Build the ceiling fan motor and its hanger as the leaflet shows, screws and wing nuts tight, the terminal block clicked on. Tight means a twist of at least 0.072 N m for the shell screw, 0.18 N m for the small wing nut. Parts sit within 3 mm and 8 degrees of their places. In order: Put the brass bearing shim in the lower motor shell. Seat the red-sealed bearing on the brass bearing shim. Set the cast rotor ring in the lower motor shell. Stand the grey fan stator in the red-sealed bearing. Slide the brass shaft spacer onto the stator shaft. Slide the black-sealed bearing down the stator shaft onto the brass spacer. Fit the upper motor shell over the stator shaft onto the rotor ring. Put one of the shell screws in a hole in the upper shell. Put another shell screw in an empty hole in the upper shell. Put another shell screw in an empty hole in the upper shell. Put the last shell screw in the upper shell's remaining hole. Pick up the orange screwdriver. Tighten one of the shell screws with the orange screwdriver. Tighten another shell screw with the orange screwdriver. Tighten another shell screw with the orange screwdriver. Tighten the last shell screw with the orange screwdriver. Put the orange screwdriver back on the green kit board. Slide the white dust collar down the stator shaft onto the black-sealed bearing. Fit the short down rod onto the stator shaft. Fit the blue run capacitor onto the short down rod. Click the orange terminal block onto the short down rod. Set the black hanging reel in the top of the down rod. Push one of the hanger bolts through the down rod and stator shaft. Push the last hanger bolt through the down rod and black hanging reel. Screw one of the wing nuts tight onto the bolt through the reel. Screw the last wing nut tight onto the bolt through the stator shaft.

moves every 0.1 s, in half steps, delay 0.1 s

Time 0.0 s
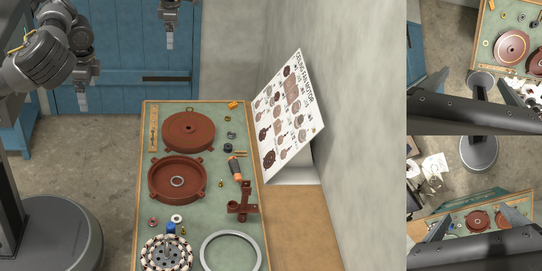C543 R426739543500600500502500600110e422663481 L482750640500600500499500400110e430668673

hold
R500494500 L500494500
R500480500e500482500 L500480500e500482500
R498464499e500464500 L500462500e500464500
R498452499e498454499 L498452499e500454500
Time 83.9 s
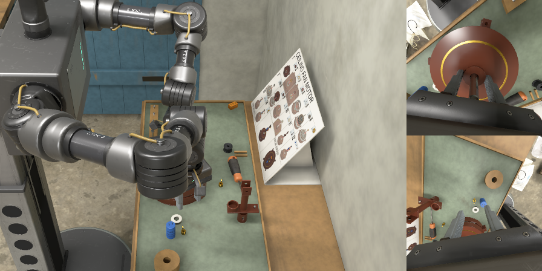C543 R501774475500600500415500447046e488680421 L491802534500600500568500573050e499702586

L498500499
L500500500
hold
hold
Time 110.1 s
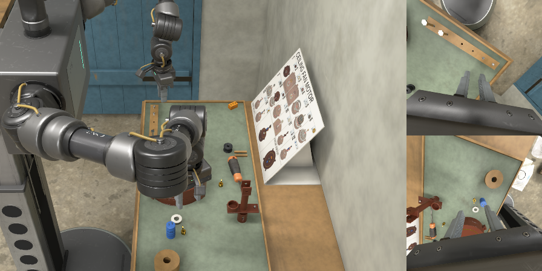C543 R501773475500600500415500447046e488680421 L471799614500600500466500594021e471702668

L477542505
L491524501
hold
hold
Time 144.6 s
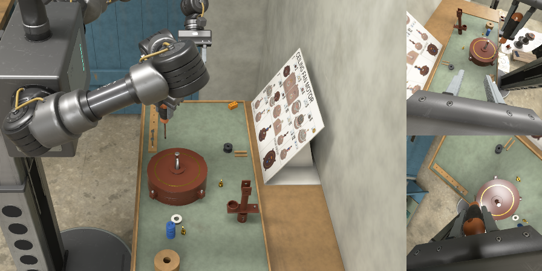C543 R479757549499598520592509461033e493661484 L503753598503571429400500495046e452717682

R466514514482390486500
R472520510482394490500
R481526507483408493500
R487526502487432496500
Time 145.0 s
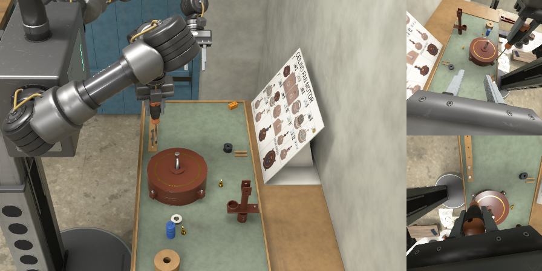C543 R472761552499600505593499537033e488659499 L503753598503571429400500495046e452717682

R494520500492460498500
R499512497498480499500
hold
hold
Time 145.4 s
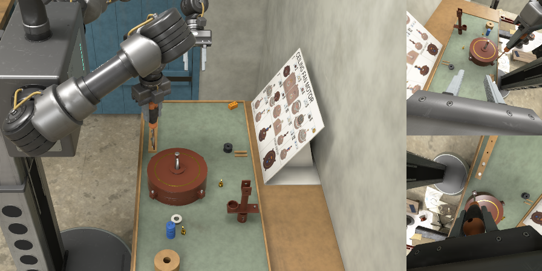C543 R471765552500600500579500561033e487660503 L503753598503571429400500495046e452717682

hold
hold
hold
hold
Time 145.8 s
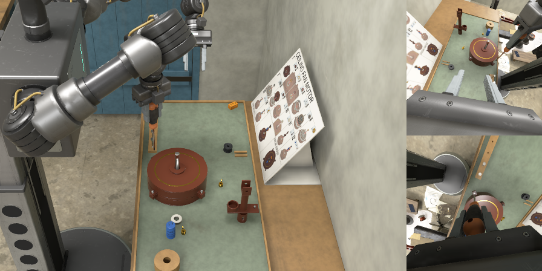C543 R471765552500600500579500561033e487660503 L503753598503571429400500495046e452717682

hold
R497516501498500499500e498506514
R497532503e501520521
R497532503e505522516
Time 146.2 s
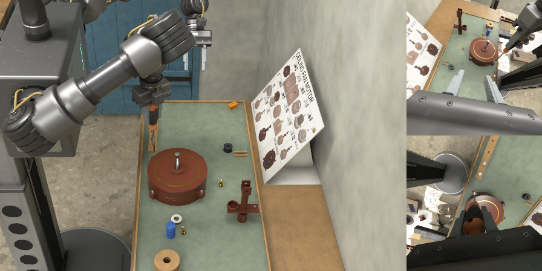C543 R471769552500600499579501561033e487662505 L503753598503571430400500495046e452717682

R499524502e506518508
R500518500e505512504
R499514497500506500500e503510503
R499508497500536500500e504510499
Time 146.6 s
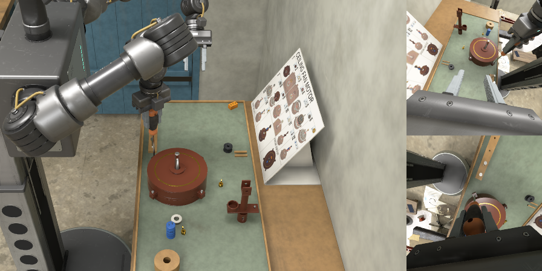C543 R471773552500600499580501560033e488665507 L503753598503571430400500495046e452717682

R500504500500572500500e510516495
R500504500500602500500
R500504500502616501500
R500504500502620501500e511518491
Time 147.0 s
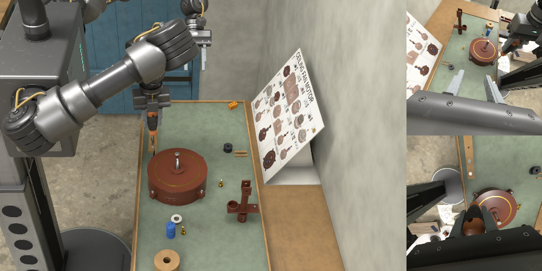C543 R471773552500600499600500497033e490668505 L503753598503571429400500495046e452717682

R500504500502622501500
R498504499502624501500
R498504499501624503500
R498504499501622503500e511520493
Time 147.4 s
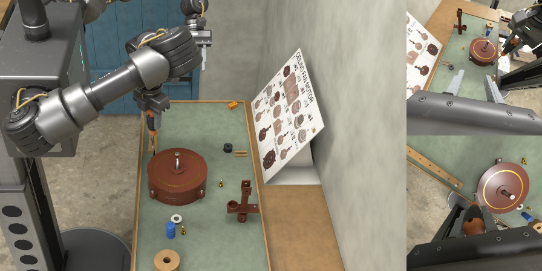C543 R471773552501600500561500420033e492672504 L503753598503571429400500495046e452717682

R497504501501622503500
R497504501501622503500
R497504501501622503500
R497504501501622503500e511520491
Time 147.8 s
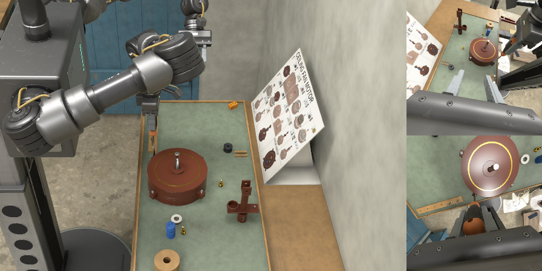C543 R471773552501600500476500403033e494676503 L503753598503571430400500495046e452717682

R497504501503622503500
R497504501503620503500
R497504501504618501500
R497504501504612501500e506518496
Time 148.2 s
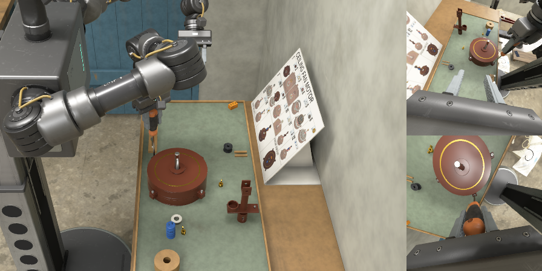C543 R471773552501600500410501457033e495679503 L503753598503571430400500495046e452717682

R499502502503594503500
R499496502503558503500
R499490502502516501500
R497490503502466501500
